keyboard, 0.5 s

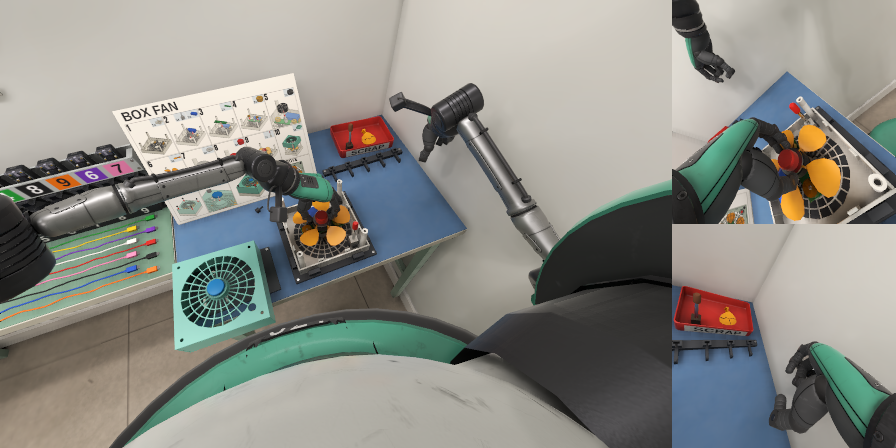R 226 470 494, -1 100 1, 36 0 93, 20, tips 17 22 106, 17 72 108, 6 43 75, -10 40 66, -21 39 60. L -38 538 342, 0 100 0, -96 0 -28, 37, tips 15 -22 124, 24 -73 125, 6 -75 125, -10 -41 60, -22 -40 54. Base. Head -15 59. Camera 1436, 0 86 51, 100 0 0

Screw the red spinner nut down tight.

L> d3 r1 s2 q42 x1 index 0 1 0 middle 0 1 0 ring 0 1 6 little 1 2 5
